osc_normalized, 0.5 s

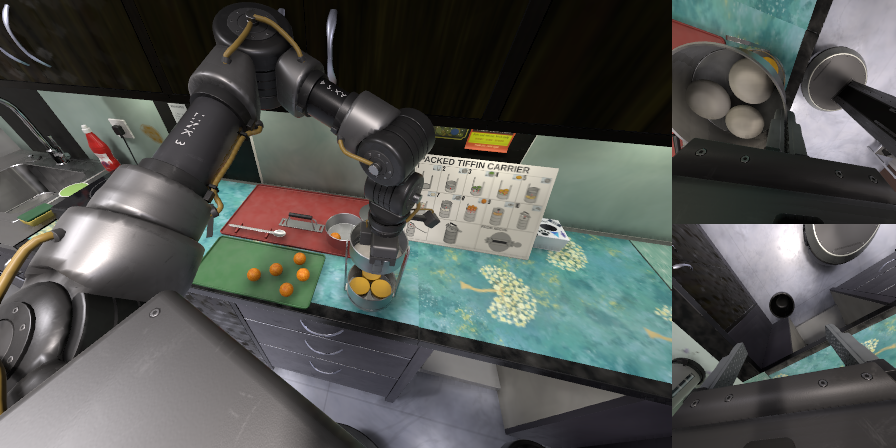R 355 -523 327, 0 0 -100, 0 100 0, 110. L 443 142 218, 0 1 -100, -91 -41 0, 3. Base. Head 33 44. Camera 120 44 658, 61 39 -69, 54 -84 0

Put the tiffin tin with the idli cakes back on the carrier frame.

[0.000, 0.000, 0.000, 0.000, 0.000, 0.000, -1.00, 0.000, 0.004, -0.416, 0.000, 0.000, 0.000, 1.00, 0.000, 0.000, 0.000, 0.000, 0.000]
